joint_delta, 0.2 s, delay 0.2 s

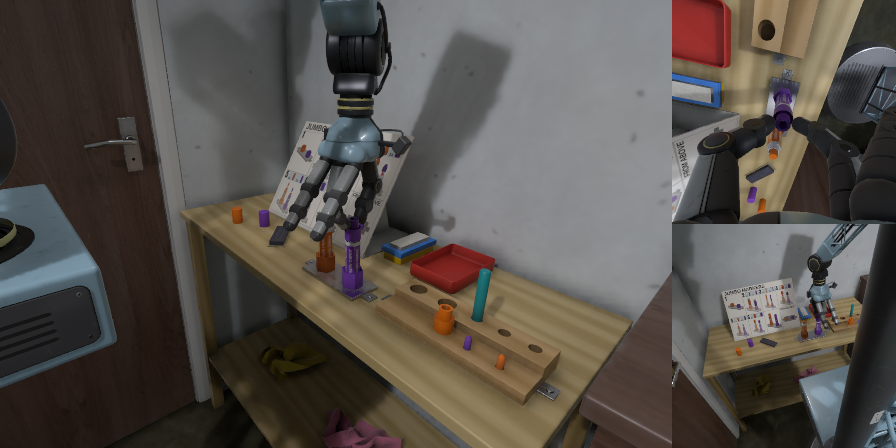R joints 42 31 50 124 -37 41 -155, 583 -11 952, 0 0 -100, -99 -12 0, 21, tips 0 -24 175, 30 124 157, 0 21 178, -30 125 157. Torso joints 497. Camera 134 -455 1179, 63 69 -36, 74 -67 1

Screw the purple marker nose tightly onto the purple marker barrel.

R441473423499561476748479t500531484i500493506m500454472r500492507
